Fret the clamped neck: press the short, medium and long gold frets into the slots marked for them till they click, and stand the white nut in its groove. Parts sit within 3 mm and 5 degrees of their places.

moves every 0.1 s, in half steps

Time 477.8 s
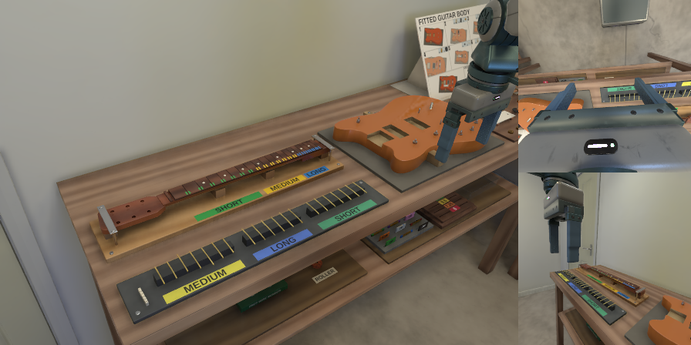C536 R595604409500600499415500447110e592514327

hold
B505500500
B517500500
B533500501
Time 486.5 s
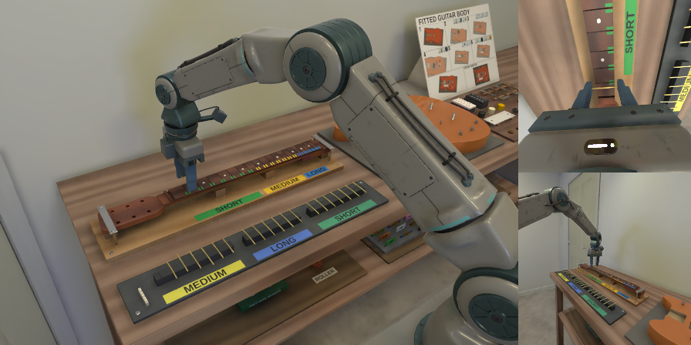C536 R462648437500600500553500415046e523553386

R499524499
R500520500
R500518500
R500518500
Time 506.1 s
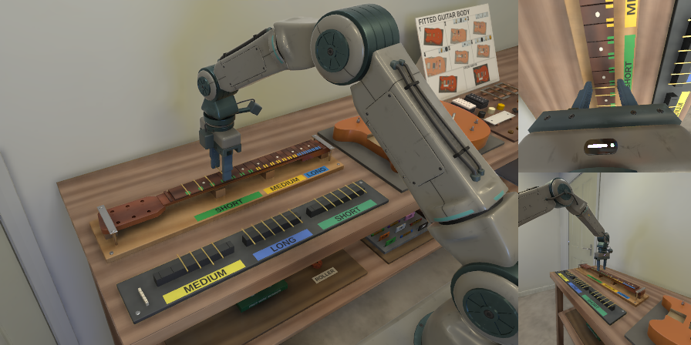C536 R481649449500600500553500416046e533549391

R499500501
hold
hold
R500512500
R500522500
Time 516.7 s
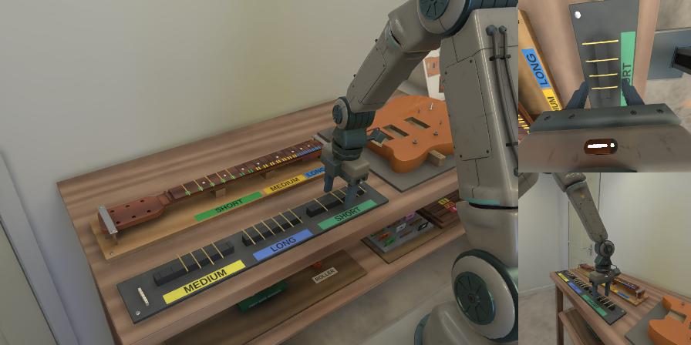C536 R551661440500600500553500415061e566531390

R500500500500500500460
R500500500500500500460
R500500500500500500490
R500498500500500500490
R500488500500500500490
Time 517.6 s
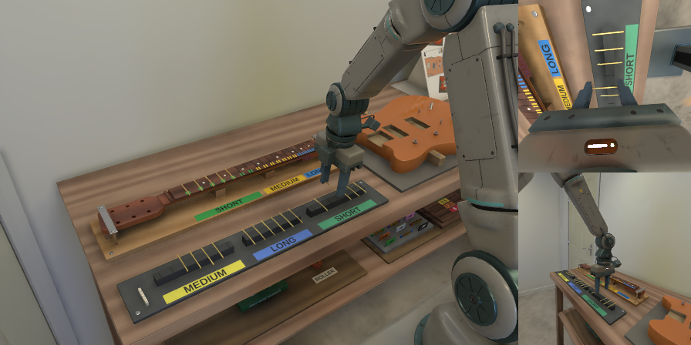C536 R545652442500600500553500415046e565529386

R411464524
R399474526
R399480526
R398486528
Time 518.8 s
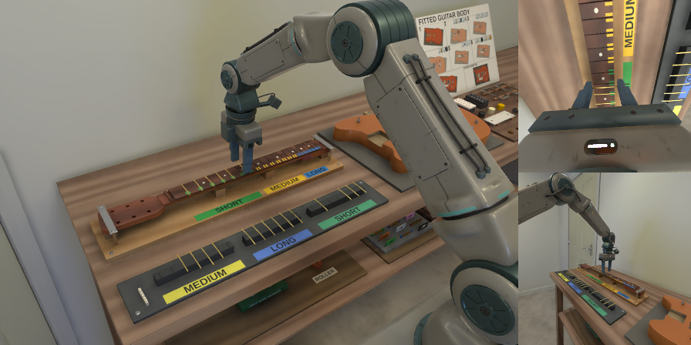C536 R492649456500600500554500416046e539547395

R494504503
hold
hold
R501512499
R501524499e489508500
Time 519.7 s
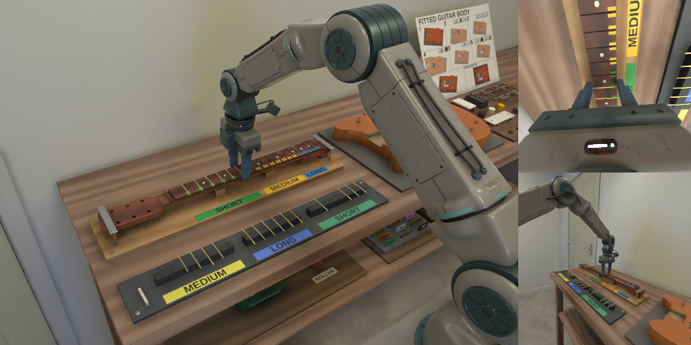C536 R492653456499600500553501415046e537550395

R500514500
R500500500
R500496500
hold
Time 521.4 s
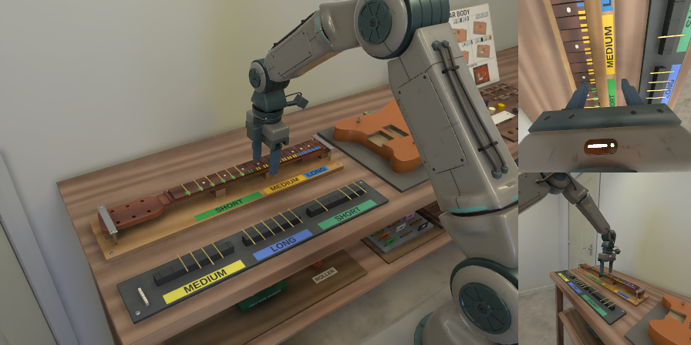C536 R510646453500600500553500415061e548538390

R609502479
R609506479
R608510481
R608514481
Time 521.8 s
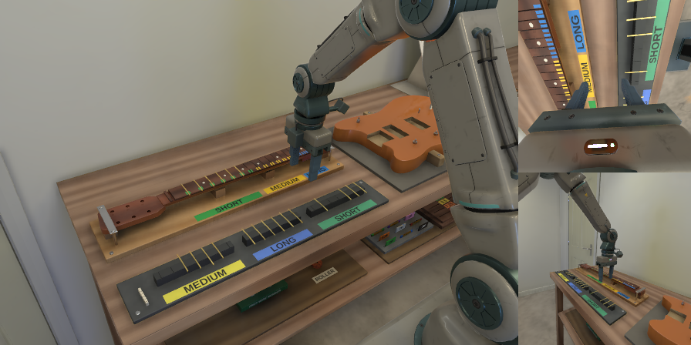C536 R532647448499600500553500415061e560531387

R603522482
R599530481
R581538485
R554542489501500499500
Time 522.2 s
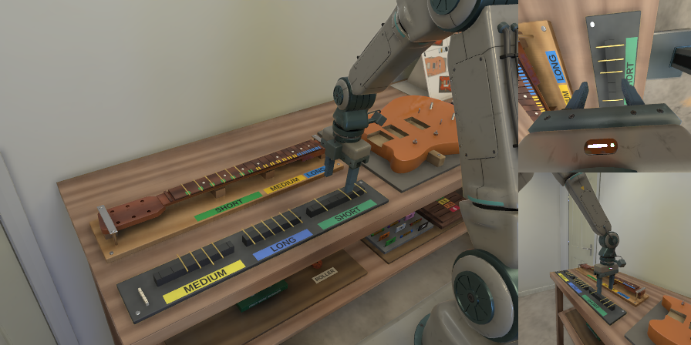C536 R552653444499600500553500415061e568529387

R528542494
R510534499
R503524500
hold
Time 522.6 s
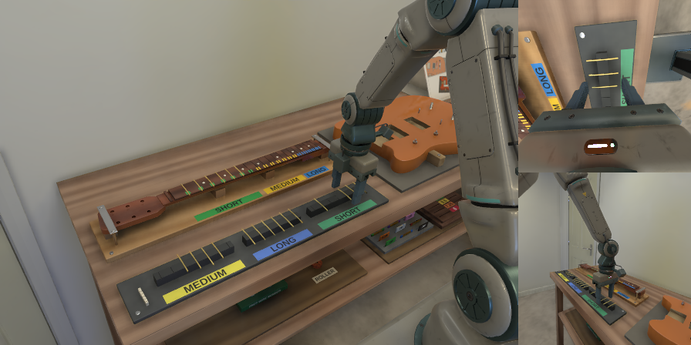C536 R556660444500600500553500415061e569532391

hold
hold
hold
R500500500500500500460
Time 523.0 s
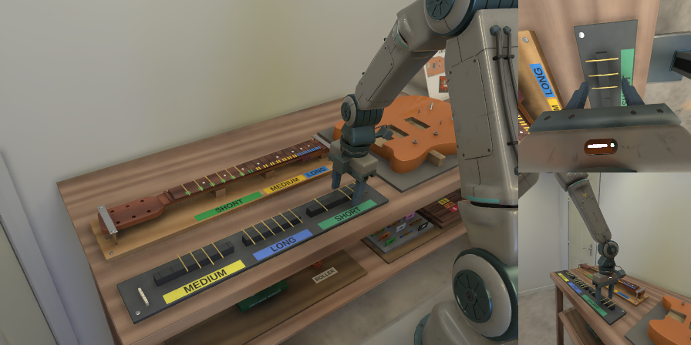C536 R556661443500600500553500415056e569532391

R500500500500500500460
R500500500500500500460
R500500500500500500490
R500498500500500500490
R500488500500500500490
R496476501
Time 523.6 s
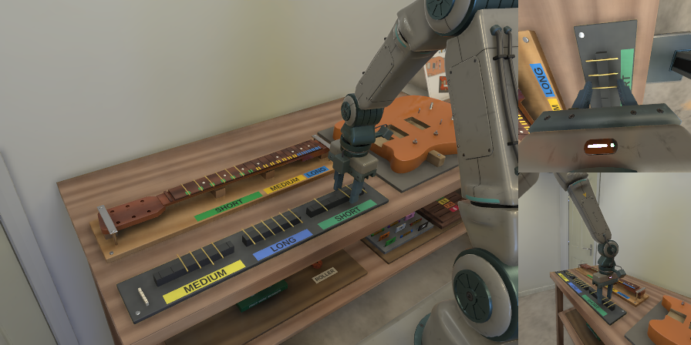C536 R556660444500600500553500415046e569531391

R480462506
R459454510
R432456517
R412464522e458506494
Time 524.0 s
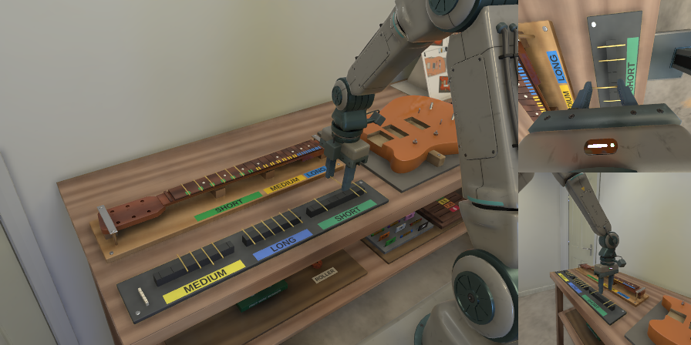C536 R548651446500600500553500415047e566529387

R399474526
R395480528
R397486526
R397490526
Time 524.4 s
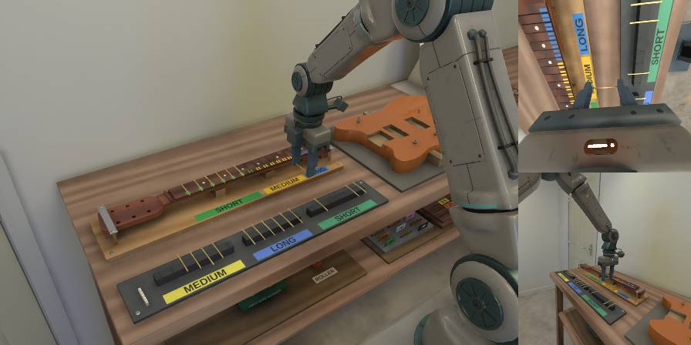C536 R527647451500600500553500415046e556533389

R397494526
R398498528
R407504525
R418508522
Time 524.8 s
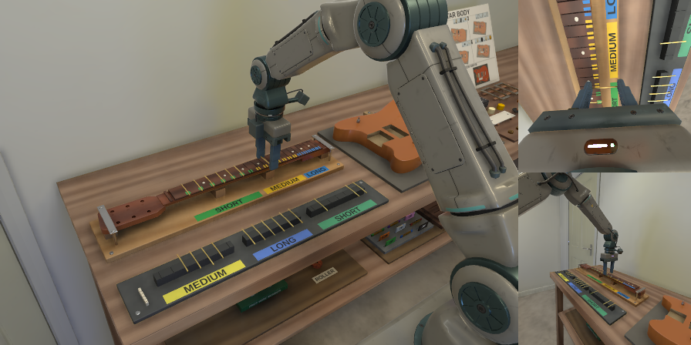C536 R506646457501600500553500415046e546542393

R439514515
R462516510
R483512506
hold
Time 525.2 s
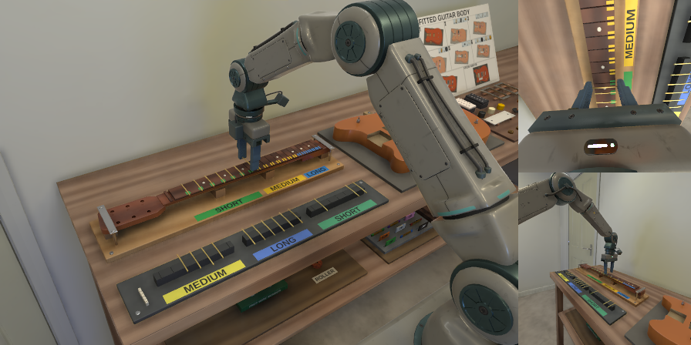C536 R497649459501600500554500416046e540548396

hold
R500500500499500501500
R500500500
hold
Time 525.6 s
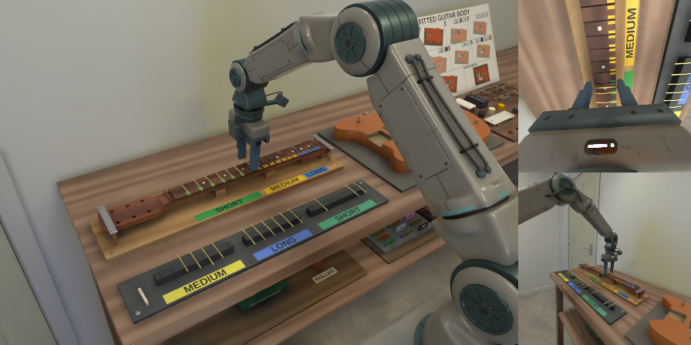C536 R497649459500600500553500415046e541548396

hold
hold
R500512500
R500522500
R500526500
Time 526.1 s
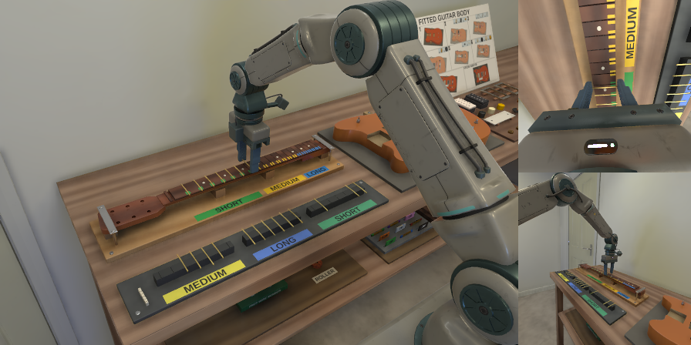C536 R497652459500600500553500416046e540549397

R500520500
R501518499
R500520500
R500510500
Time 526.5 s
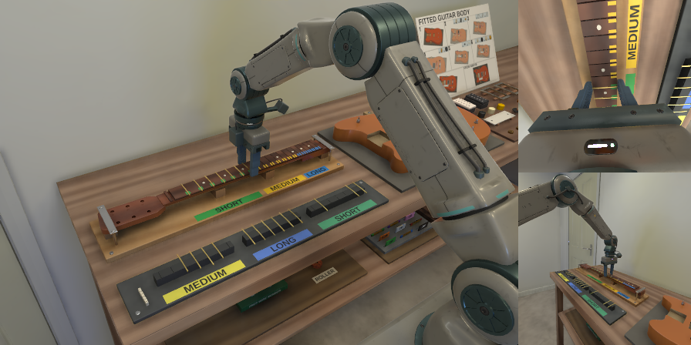C536 R497654459499600500554501416046e540550397

R500498500
R500494500
hold
hold
R500494500500500500519
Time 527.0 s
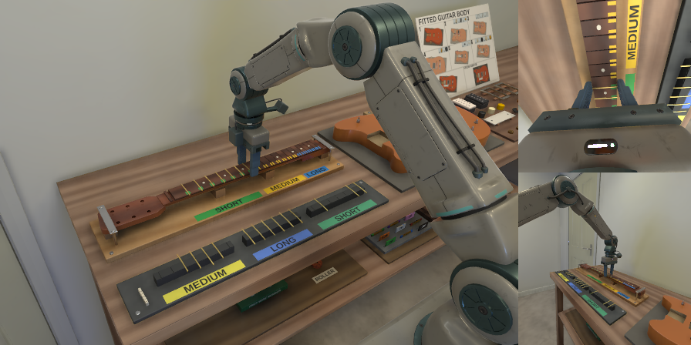C536 R497654459500600500554500416046e540550397

hold
hold
hold
R501496501
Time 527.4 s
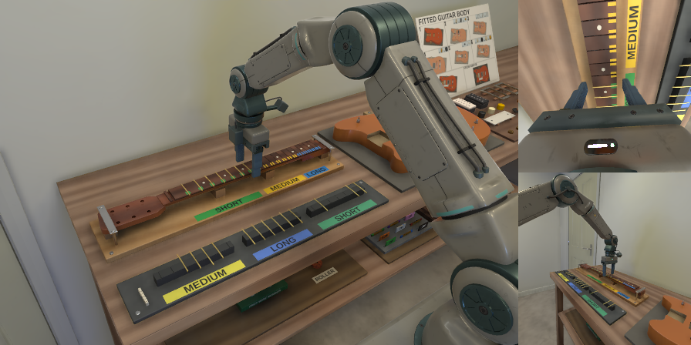C536 R497653459500600500554500416065e540549397

R501484499
R494474486
R483472460
R472476435
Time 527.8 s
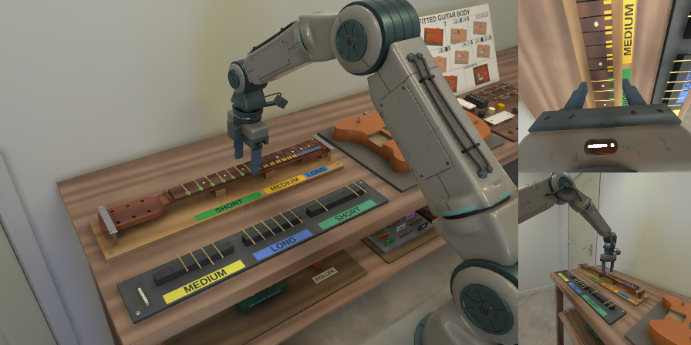C536 R495649456500600500553500415065e540546394

R462484414e483462446
R458492404
R457496399
R457500399499502499500
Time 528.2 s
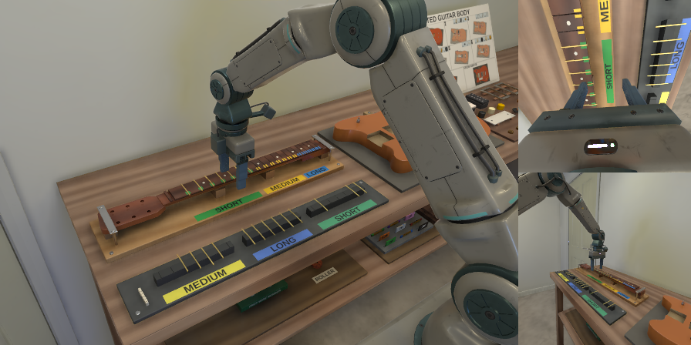C536 R487646437500600500553500415065e537539383

R457502399
R457504399
R457506399
R458512401
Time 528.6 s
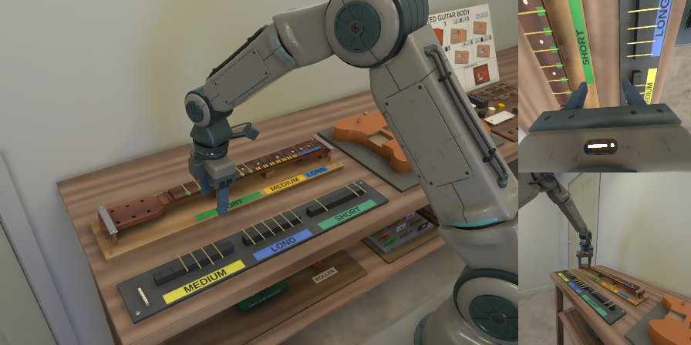C536 R478647416501600500553499415065e533535373

R458516401
R458522404497502500500
R459528408
R466536423
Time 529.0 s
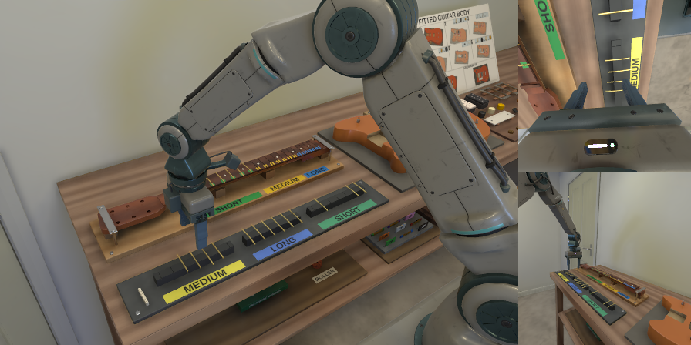C536 R469651396501600499552499415065e528535366

R478540446
R489538472
R496534490
R499524499
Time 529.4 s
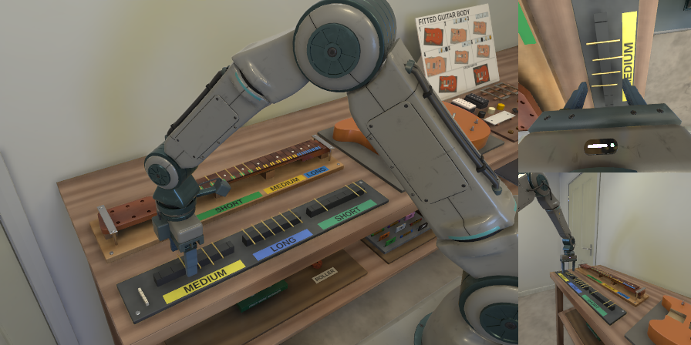C536 R466659389501600499552499414065e523538364

hold
hold
hold
R500500500
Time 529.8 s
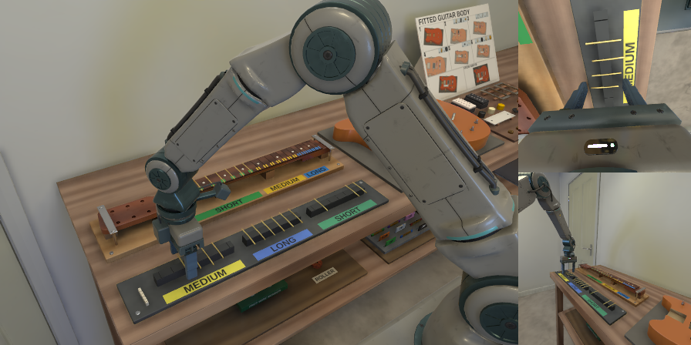C536 R466661389501600499552499415065e522539364

R500500500500500500460
R500500500500500500460
R500500500500500500460
R500500500500500500490
R501498501500500500490
R501488501500500500490
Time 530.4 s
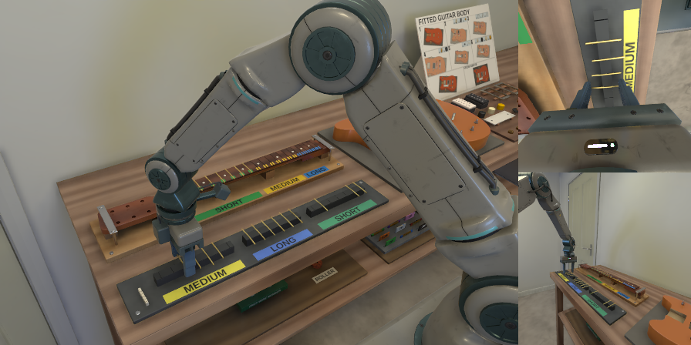C536 R466661389501600499552499415050e522539364

R503476503
R510464518e517484494
R520458540
R531460565
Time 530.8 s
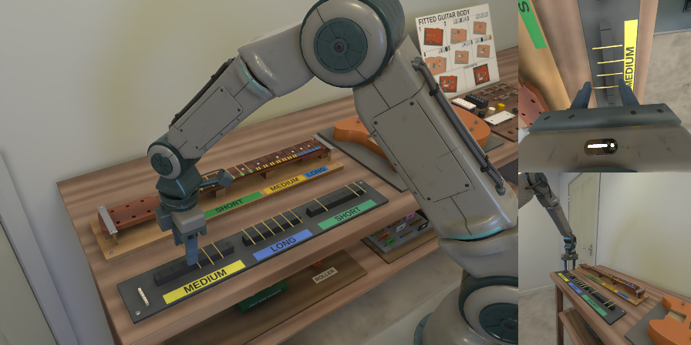C536 R468654392501600499552499415050e526536364

R541468584
R543476592
R545482594501498499500
R545486594
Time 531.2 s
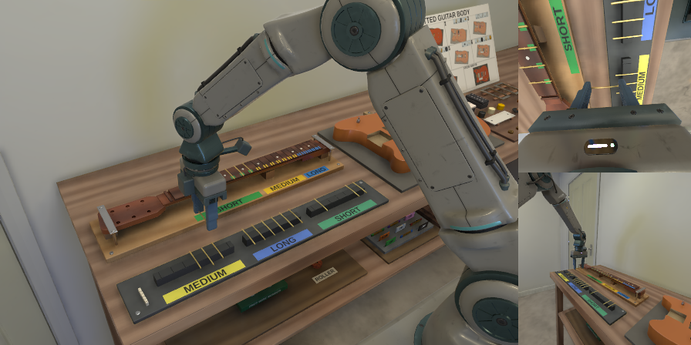C536 R476648410501600499552499415050e532535371

R545488594
R546490595
R546492595501500501500
R545494594
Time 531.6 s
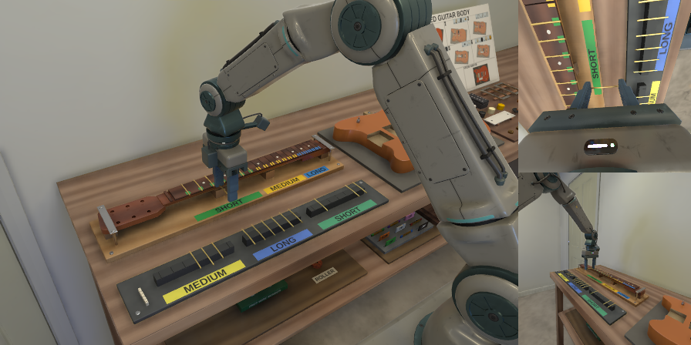C536 R486646430501600499553499415050e537537380

R545498594
R545500594
R545502594503500500500
R542504585
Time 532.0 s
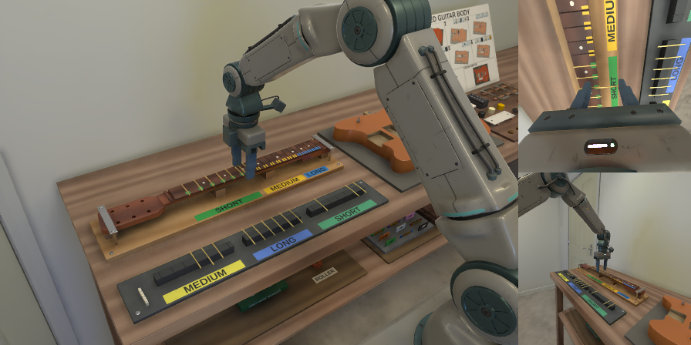C536 R495646450500600500553499415050e541542390

R536508574
R527512555
R517514537e500520520
R508510517e496510507
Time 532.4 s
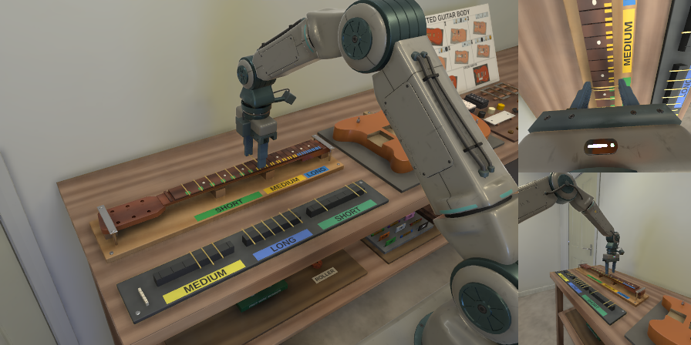C536 R501649462500600500553500415050e543547397

hold
hold
R499500499
hold
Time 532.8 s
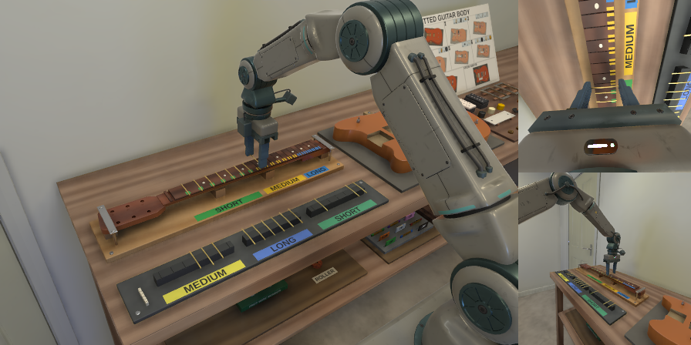C536 R501649462500600500553500415050e542547397

hold
R500512500
R500524500
R500526500
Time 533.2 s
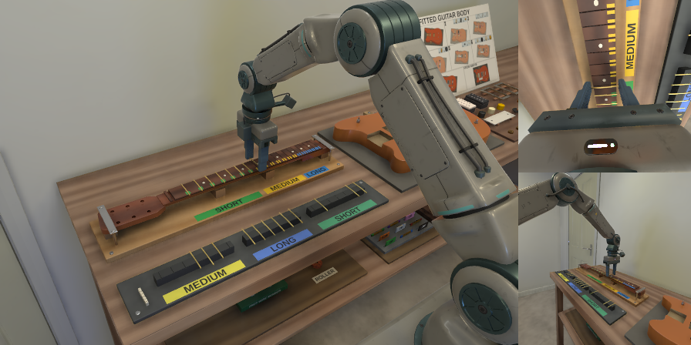C536 R501652462500600500553500415050e542548398

R500520500
R500518500
R500522500
R500512500
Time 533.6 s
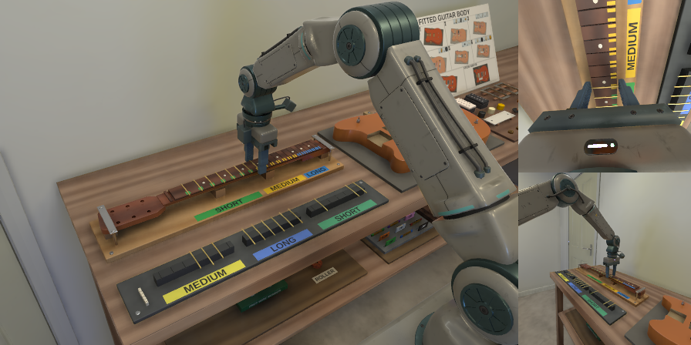C536 R501654462500600501553501415050e542549398

R500498500
R500494500
hold
hold
R500494500500498500515
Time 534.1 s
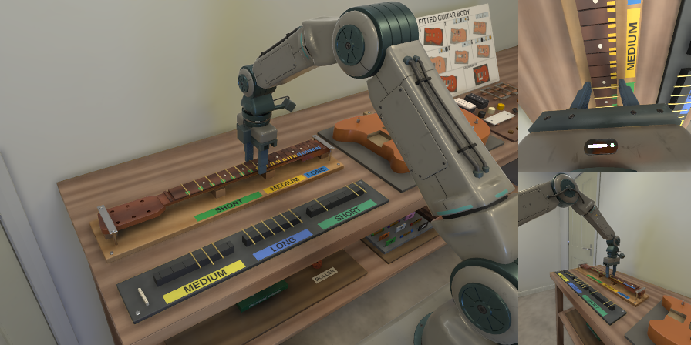C536 R501654462500600500553500415050e542549398

hold
hold
hold
R500494500
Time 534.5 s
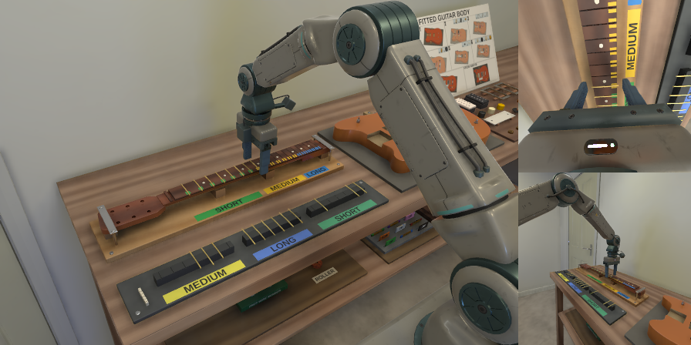C536 R501653462500600500554500416065e542549398

R500482500
R494474486
R485472462
R472478432
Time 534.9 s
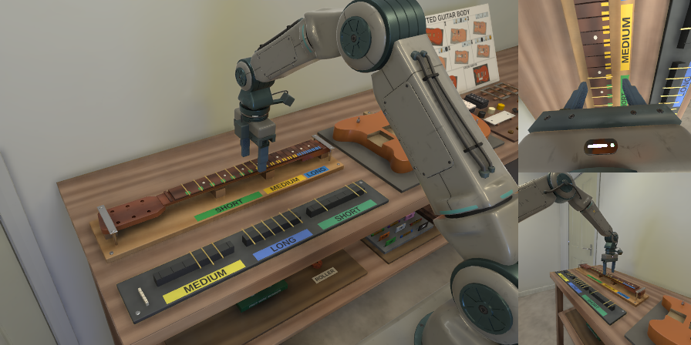C536 R499648457500600500554500416065e542546395

R464484412
R461492401
R459496399
R459500399
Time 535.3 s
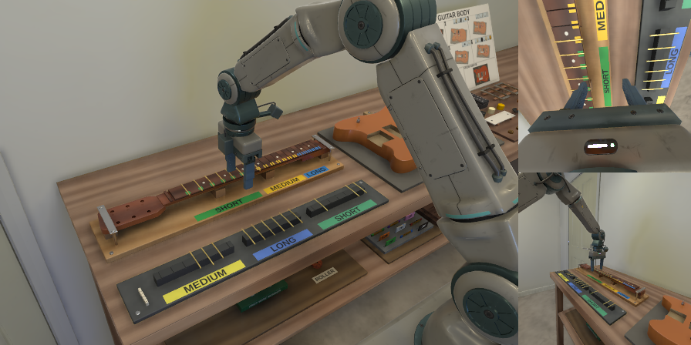C536 R491646437500600500554500416065e540538384

R458502398
R458506398
R458508398499500501500
R459512399
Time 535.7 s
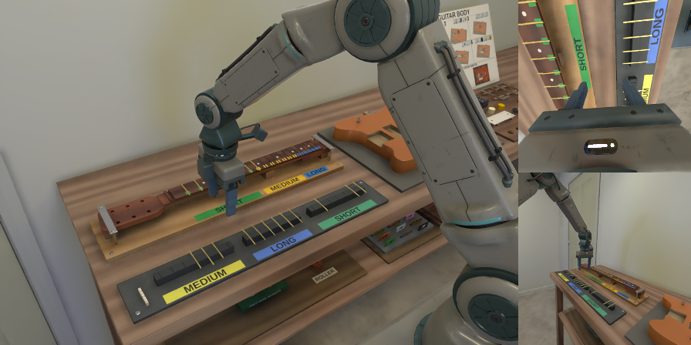C536 R482647416500600500553500415065e536533374

R458514401e475492452
R459522402
R461528406
R469536423
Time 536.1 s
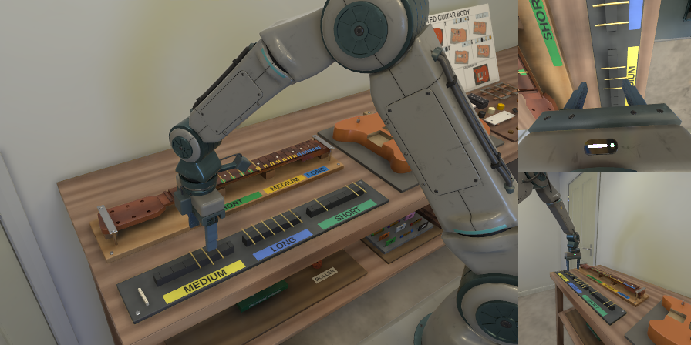C536 R474652396500600500554500416065e531533365

R480540446
R489540472
R496534490
R500524497
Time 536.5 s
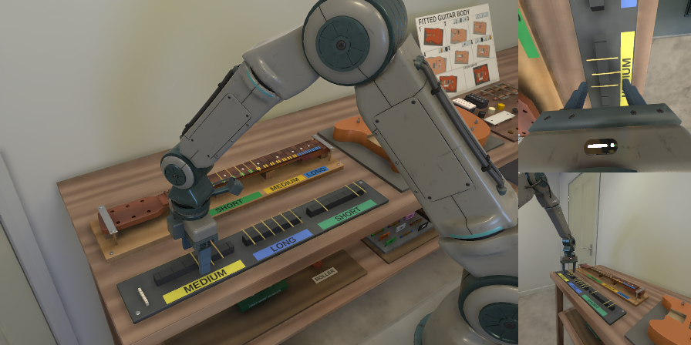C536 R472660391500600500553500416065e526536364

R500510500
hold
hold
R500500500500500500460
R500500500500500500460
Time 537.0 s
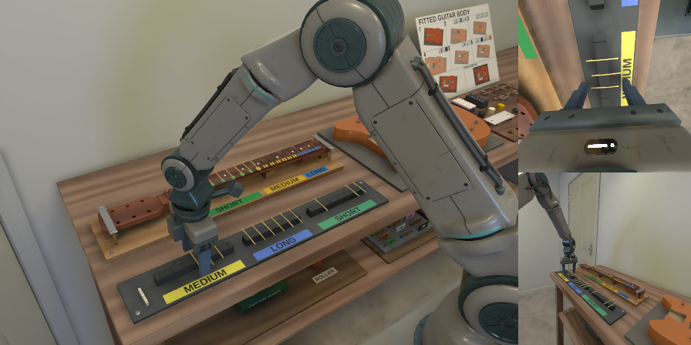C536 R472661391500600500553500415065e525537364

R500500500500500500460
R501500501500500500490
R501494501500500500490
R500482500500500500490
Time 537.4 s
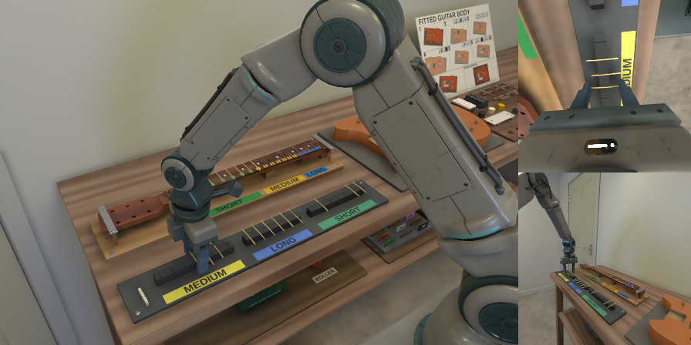C536 R472660391500600500553500416050e525536364

R506468511
R514460528
R524460552
R535464575
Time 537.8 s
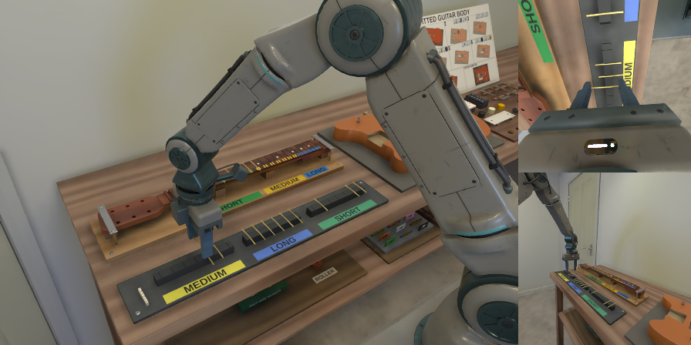C536 R475653396500600500553500415050e530533365

R541472589
R542478594
R542484594
R543486595
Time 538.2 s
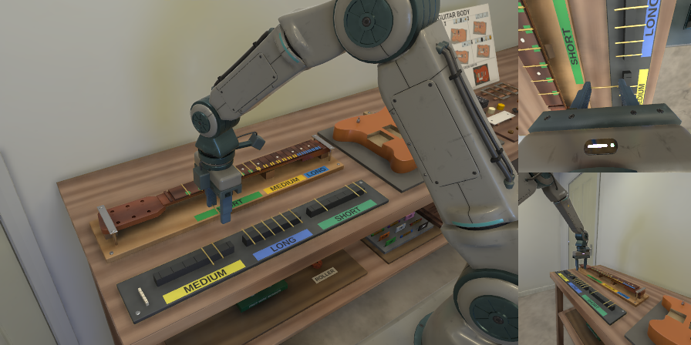C536 R483648415500600500554500416050e536533373

R545490596
R543492595
R543494595
R543496595e511520540
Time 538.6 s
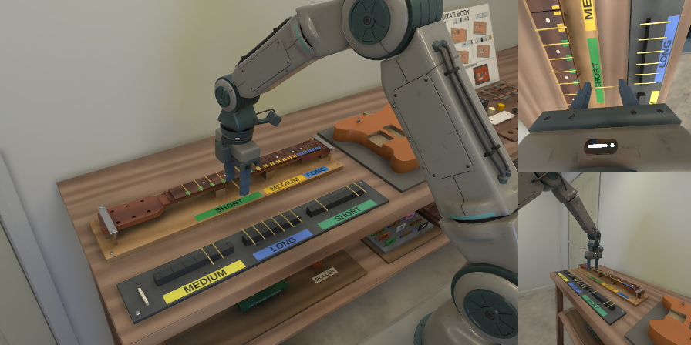C536 R492646435500600500554500416050e541536382

R543498595
R543500595
R542504591
R538506581
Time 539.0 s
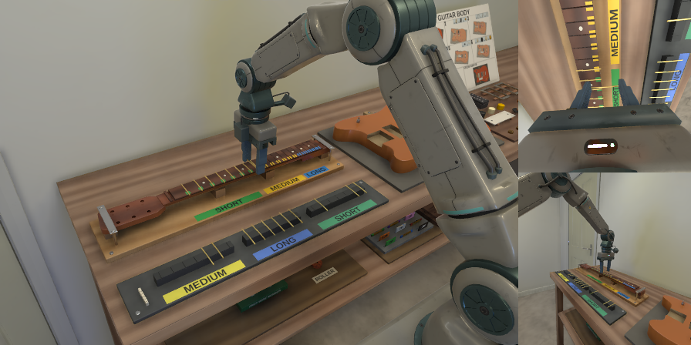C536 R501646455500600499554500416050e543542392

R529510564
R520514545501500499500
R513514527
hold
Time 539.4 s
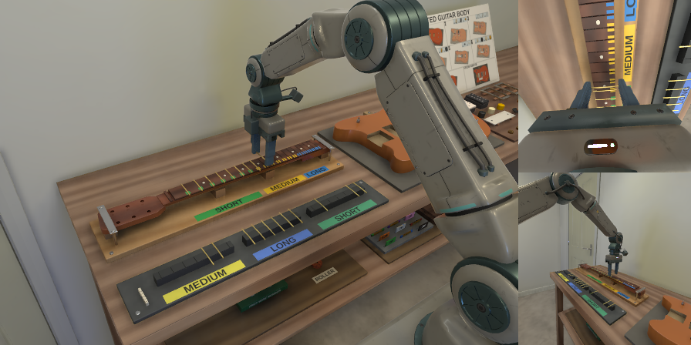C536 R506649465500600500554500416050e545547398

hold
hold
hold
R499512501
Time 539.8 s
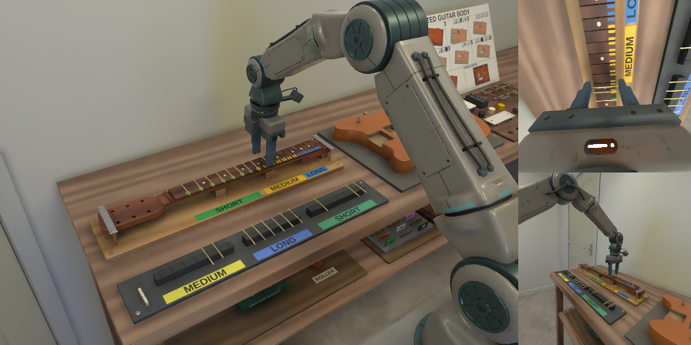C536 R506649465500600500554500416050e545548398

R499522501
R500526500
R500520500
R500520500
